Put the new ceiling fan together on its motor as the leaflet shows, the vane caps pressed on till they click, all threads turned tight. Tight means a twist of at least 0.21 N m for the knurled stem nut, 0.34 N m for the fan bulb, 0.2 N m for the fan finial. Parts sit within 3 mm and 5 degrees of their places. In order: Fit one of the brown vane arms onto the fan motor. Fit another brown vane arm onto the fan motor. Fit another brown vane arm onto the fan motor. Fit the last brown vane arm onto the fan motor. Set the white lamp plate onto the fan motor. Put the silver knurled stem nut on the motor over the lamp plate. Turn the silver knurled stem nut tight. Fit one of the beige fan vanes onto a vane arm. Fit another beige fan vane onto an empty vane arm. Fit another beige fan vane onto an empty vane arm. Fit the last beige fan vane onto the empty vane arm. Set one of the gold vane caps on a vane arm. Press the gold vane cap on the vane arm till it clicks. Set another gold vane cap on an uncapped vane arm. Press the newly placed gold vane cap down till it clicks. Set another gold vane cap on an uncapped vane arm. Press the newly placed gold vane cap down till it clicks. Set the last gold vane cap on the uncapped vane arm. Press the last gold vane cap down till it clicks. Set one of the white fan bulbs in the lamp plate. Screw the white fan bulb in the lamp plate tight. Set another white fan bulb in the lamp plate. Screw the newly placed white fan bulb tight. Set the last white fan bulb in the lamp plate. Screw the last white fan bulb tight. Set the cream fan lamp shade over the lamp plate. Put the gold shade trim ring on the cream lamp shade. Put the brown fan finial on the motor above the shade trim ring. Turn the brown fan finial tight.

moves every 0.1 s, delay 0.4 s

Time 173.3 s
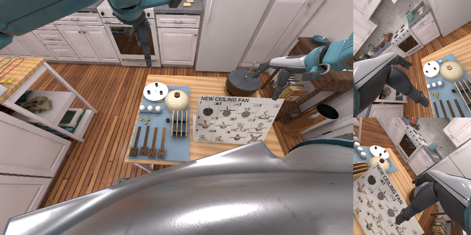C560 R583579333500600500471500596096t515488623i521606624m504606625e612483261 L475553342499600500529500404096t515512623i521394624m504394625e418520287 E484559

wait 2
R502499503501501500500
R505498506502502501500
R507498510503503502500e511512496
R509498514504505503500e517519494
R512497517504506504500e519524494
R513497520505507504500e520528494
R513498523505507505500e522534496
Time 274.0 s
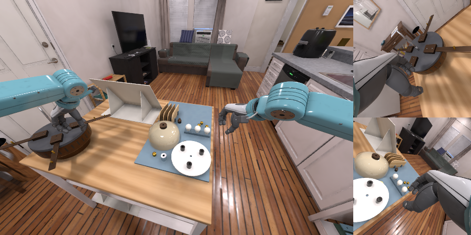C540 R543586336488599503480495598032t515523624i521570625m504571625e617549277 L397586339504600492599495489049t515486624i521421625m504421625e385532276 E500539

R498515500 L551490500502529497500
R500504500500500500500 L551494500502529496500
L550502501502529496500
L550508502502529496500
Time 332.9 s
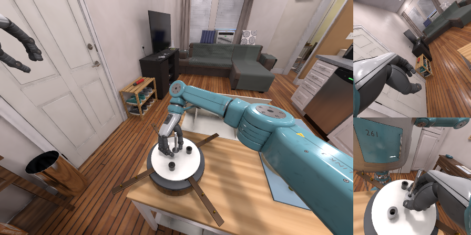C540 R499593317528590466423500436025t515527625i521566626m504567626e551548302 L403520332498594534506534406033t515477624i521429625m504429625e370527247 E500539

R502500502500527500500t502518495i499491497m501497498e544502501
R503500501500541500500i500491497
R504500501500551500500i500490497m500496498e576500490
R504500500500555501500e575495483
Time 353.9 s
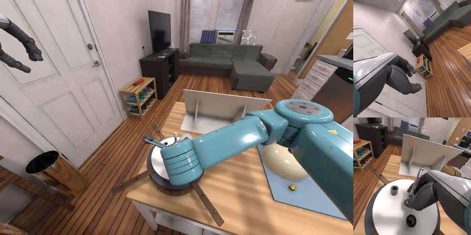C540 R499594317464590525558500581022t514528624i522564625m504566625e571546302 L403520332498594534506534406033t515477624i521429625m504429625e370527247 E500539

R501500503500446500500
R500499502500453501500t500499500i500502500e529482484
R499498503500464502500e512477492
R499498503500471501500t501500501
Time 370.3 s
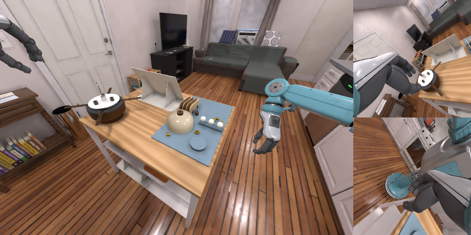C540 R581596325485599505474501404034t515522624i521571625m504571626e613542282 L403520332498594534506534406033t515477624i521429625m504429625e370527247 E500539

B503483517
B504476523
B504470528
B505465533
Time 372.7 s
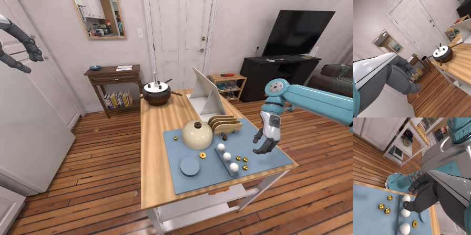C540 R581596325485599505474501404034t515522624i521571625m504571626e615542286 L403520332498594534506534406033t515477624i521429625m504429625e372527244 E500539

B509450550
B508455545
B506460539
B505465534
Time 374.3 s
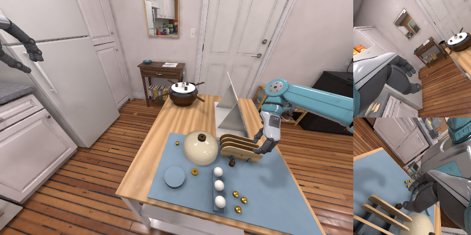C540 R581596325485599505474501404034t515522624i521571625m504571626e613542282 L403520332498594534506534406033t515477624i521429625m504429625e370527247 E500539

R489507517500496500500
R488510519501496500500
R492514513
R497515505
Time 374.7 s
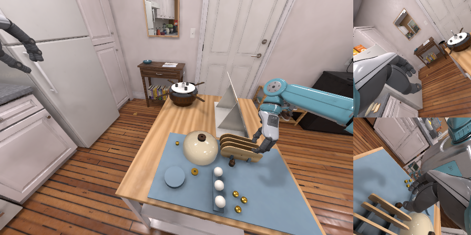C540 R580597327485599505476501403034t515522624i521571625m504571626e610542285 L403520332498594534506534406033t515477624i521429625m504429625e369527247 E500539

R500510501
hold
hold
hold
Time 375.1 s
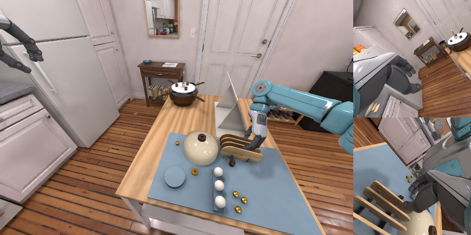C540 R576602332484599505479501402034t515522624i521571625m504571626e604545289 L403520332498594534506534406033t515477624i521429625m504429625e370527247 E500539

hold
R500504499t500504501i500495500m500494500
R500509499501500500500t500510501i500490500
R500513499502500499500i500495500
R500515499t500506500i500495500m500494500
R499517499t501503499m501497500
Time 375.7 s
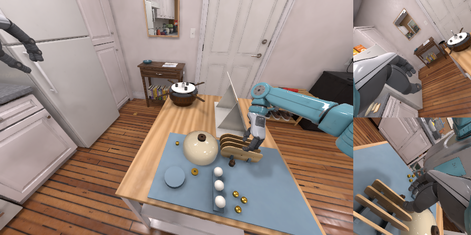C540 R576603333484599505479501402034t515522624i521571625m504571626e604546289 L403520332498594534506534406033t515477624i521429625m504429625e369527247 E500539

R499517499t501508498i500493499m501495499
R500516500t500502499i500499499m500499499e498504500
R500514500501500500500t500507498i500496499m500497499
R500508500t499497501i500502501m500500501
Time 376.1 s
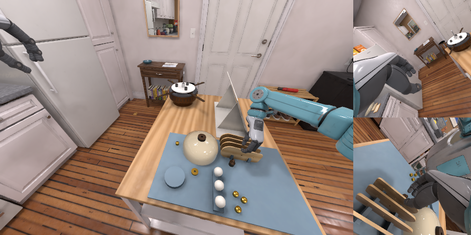C540 R576608332485599507479503402018t515531625i521564625m504565626e604547289 L403520332498594534506534406033t515477624i521429625m504429625e369527247 E500539

Ri500501501m500500501
hold
hold
hold
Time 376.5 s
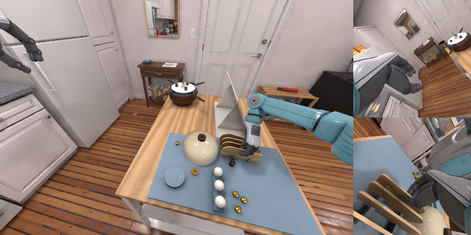C540 R576615332485599507479504402008t515537623i521559625m504561625e603550289 L403520332498594534506534406033t515477624i521429625m504429625e369527247 E500539

Rt503515496i500491497m500491496
hold
Rt503515496i500491497m500491496
Rt503516494i499491496m501491495
Rt503517492
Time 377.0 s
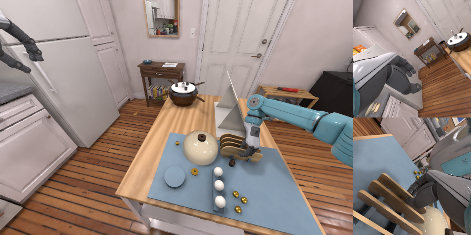C540 R576615332485599507479504402013t515533624i521561626m504561626e603550289 L403520332498594534506534406033t515477624i521429625m504429625e369527247 E500539

hold
hold
hold
Ri500492497m500493496
hold
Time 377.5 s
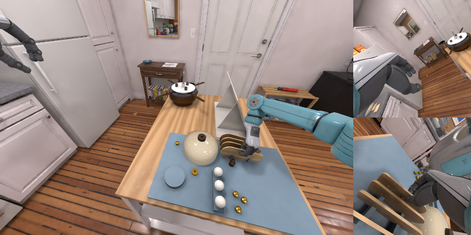C540 R576616332485599507479504402000t516540623i521555623m505555623e603550289 L403520332498594534506534406033t515477624i521429625m504429625e369527247 E500539

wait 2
Re500507499
Re500512498
R500500500500500500500e500513498
Re500512498
R500492500
R500482500
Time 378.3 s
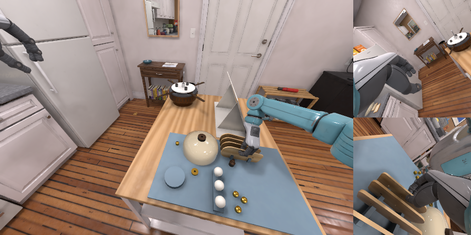C540 R576616332485599507479504402000t517540623i522555624m505555623e603553289 L403520332498594534506534406033t515477624i521429625m504429625e369527247 E500539

R499464500
R499448500500501499500
R492445498500505494500
R481454494501512488500
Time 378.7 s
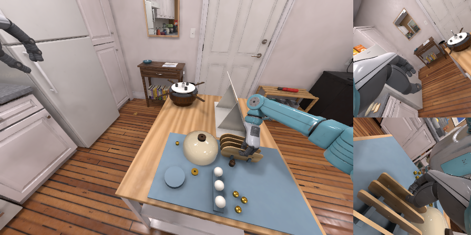C540 R576614332485599507479504402000t517540623i522555624m505555623e604555288 L403520332498594534506534406033t515477624i521429625m504429625e369527247 E500539

R471467493502519482500
R466478493503525479500
R466483494505530481500
R469482496507533484500
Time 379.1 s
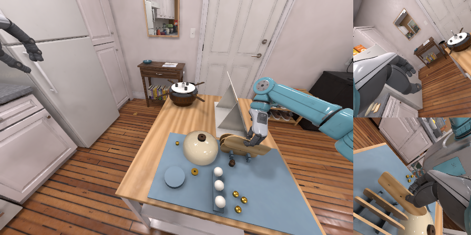C540 R575595332489599508476505403000t517540622i522555624m505555622e605548288 L403520332498594534506534406033t515477624i521429625m504429625e369527247 E500539

R472481499508534488500e494483504
R474480501508536491500
R476480502508537495500
R477479503509538498500
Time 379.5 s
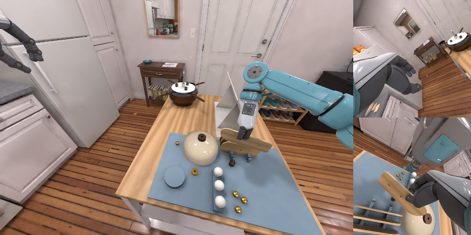C540 R561583329524596512444524420000t517540622i522555624m505555622e602541290 L403520332498594534506534406033t515477624i521429625m504429625e370527247 E500539

R480479505508539501500
R482479506506539503500
R484479508505538506500e504487495
R485478509504538509500e507488493
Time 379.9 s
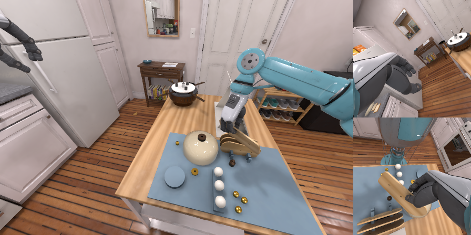C540 R551574329540591506416539462000t517540622i522555624m505555622e601534291 L403520332498594534506534406033t515477624i521429625m504429625e370527247 E500539

R488478510503538511500e508492493
R490479511502538512500e508494493
R492478513501537513500e508492492
R495479514500537515500
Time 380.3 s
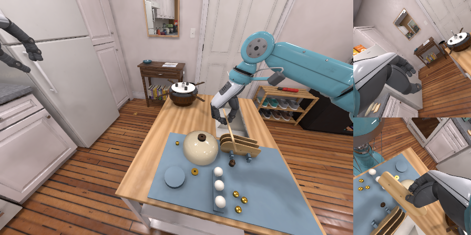C540 R543565331535593493408535517000t517540622i522555624m505555622e602529289 L403520332498594534506534406033t515477624i521429625m504429625e370527247 E500539

R498479515498536517500
R500479517497535518500
R503479518497535519500
R504479517497534520500
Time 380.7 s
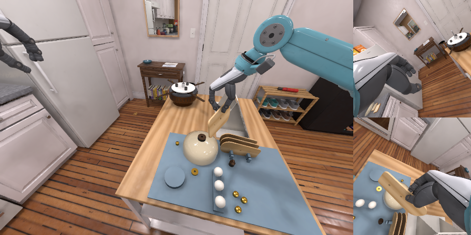C540 R538557336510598482426519565000t517540622i522555624m505555622e605527287 L403520333498594534506534406033t515477624i521429625m504429625e369527247 E500539

R509480518496533520500e512498489
R512482519495532521500
R516483519494531522500
R518483519494530523500
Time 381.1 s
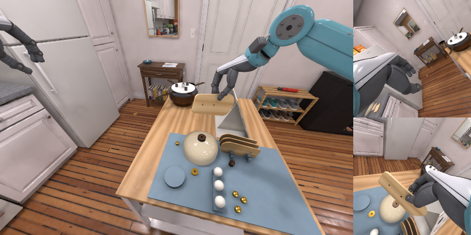C540 R537548343474595482465508593000t517540622i522555624m505555622e610527283 L403521333498594534506534406033t515477624i521429625m504429625e369527247 E500539

R520485519494529523500
R521487519494529523500
R524489518493529523500
R527491516493528524500e510502489
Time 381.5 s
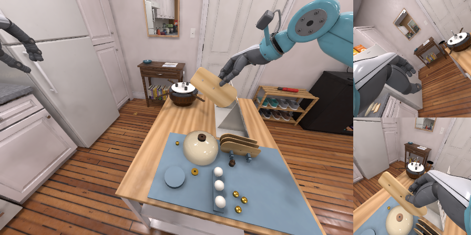C540 R540540350444582493503511599000t517540622i522555624m505555622e613526280 L403520332498594534506534406033t515477624i521429625m504429625e370527247 E500539

R531494516493527524500
R534497515493526524500
R535499515493525524500
R535499514494525524500
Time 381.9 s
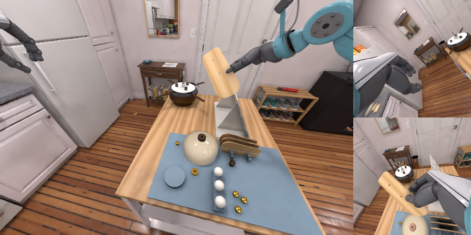C540 R550532361419556519541530586000t517540622i522555624m505555622e618529275 L403520332498594534506534406033t515477624i521429625m504429625e370527247 E500539

R535501513493525524500
R535502512493525524500
R537507510493524523500
R538512507494523523500e508503488
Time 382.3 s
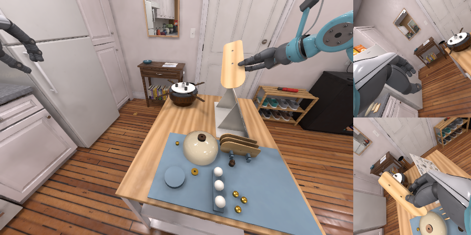C540 R564530368416530546554555563000t517540622i522555624m505555622e622532270 L403520332498594534506534406033t515477624i521429625m504429625e369527247 E500539

R539517504494523523500e508505488
R538519503493522523500e507507489
R529516502495517517500
R517510501497510510500
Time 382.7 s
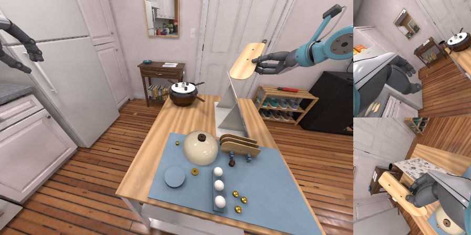C540 R578531374429511569551576540000t517540622i522555624m505555622e624534268 L403520332498594534506534406033t515477624i521429625m504429625e369527247 E500539

R509505501498505506500
R507504501498504505500
R507504501499504504500
R503503502499504503500e498512505
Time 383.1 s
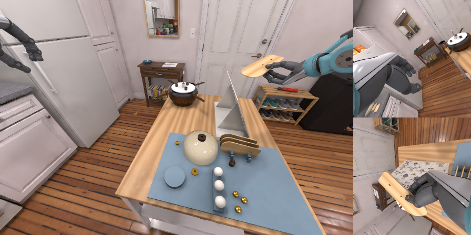C540 R595538376453499588532593519000t517540622i522555624m505555622e627536263 L403520332498594534506534406033t515477624i521429625m504429625e369527247 E500539

R504502502499504504500e496526508
R508504501499505505500e494535509
R510504500499505505500e492534510
R510504500499505505500e489532511
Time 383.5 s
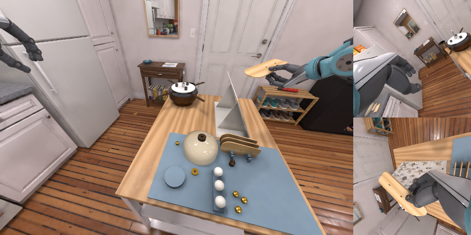C540 R598539377458498591527595515000t517540622i522555624m505555622e627538263 L403520332498594534506534406033t515477624i521429625m504429625e370527247 E500539

R515506501498508508500e482537516
R521509502497511511500e474542520
R524512502496513513500e470538522
R521510502497512512500e473527519
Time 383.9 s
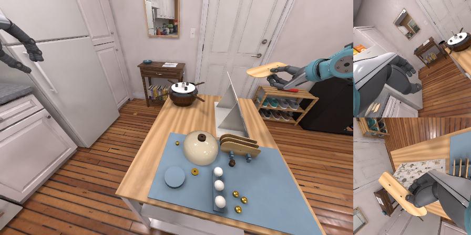C540 R601541377464497593521597511000t517540622i522555624m505555622e624552268 L403520332498594534506534406033t515477624i521429625m504429625e369527247 E500539

R516507502498510510500e478516515
R509503501499506506500e487508509
hold
hold
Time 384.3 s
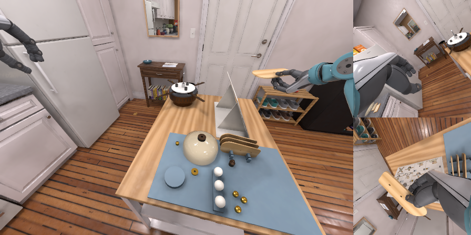C540 R609545378477498597509600504000t517540622i522555624m505555622e615565274 L403520332498594534506534406033t515477624i521429625m504429625e369527247 E500539

hold
hold
hold
hold
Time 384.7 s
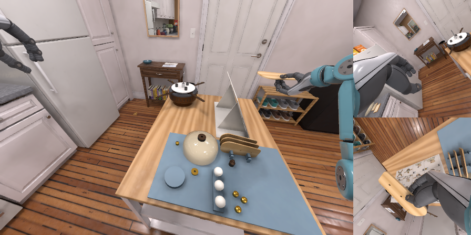C540 R614547378487498599499600502000t517540622i522555624m505555622e609569278 L403520332498594534506534406033t515477624i521429625m504429625e369527247 E500539

R499499500
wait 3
B501501503
B502504512
B505508525
B508512539
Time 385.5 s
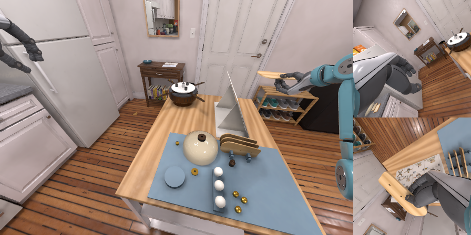C540 R614547378487498599499600502000t517540622i522555624m505555622e609569278 L403520332498594534506534406033t515477624i521429625m504429625e369527247 E500539

B510516551
B512520560
B513522567
B514523571
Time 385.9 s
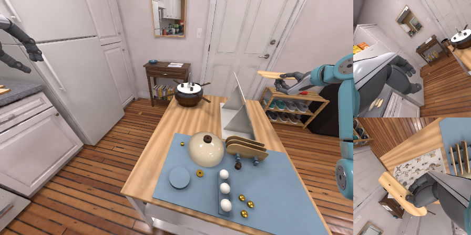C540 R614547378487498599499600502000t517540622i522555624m505555622e609569278 L403520332498594534506534406033t515477624i521429625m504429625e369527247 E500539

B514523572
B513523571
B512522567
B511519559
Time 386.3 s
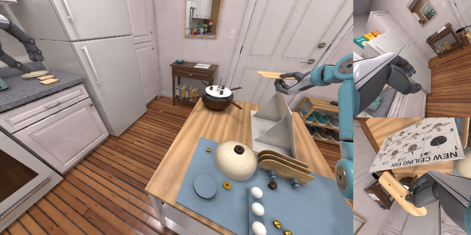C540 R614547378487498599499600502000t517540622i522555624m505555622e613569274 L403520332498594534506534406033t515477624i521429625m504429625e372527250 E500539

B510515549
B508512538
B505508525
B502503512
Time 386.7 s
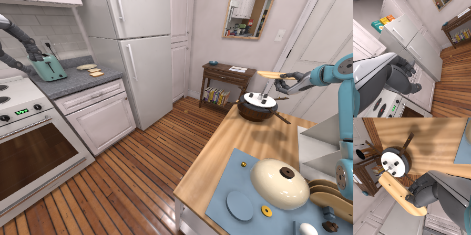C540 R614547378487498599499600502000t517540622i522555624m505555622e612569275 L403520332498594534506534406033t515477624i521429625m504429625e372527249 E500539

hold
hold
hold
hold
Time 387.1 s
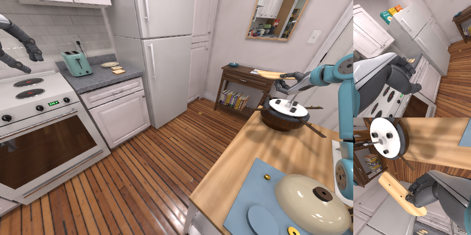C540 R614547378487498599500600502000t517540622i522555624m505555622e610569278 L403520332499594534506534406033t515477624i521429625m504429625e370527247 E500539

hold
hold
hold
hold
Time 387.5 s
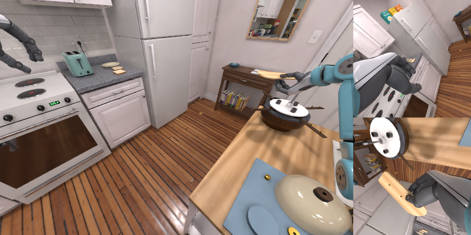C540 R614547378487498599499600502000t517540622i522555624m505555622e610569278 L403520332498594534506534406033t515477624i521429625m504429625e370527247 E500539

R501508503e494506502
R503519507e488512504
R504534514e480520506
R505546519e475522507
R506555522500500500500e478520504
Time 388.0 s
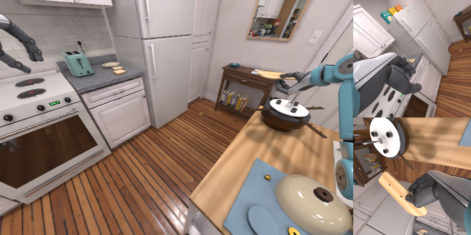C540 R614548379487498599499600502000t517540622i522555624m505555622e609570279 L403520332498594534506534406033t515477624i521429625m504429625e370527247 E500539

R507558522
R507557521500500500500
R507552519
R504540512
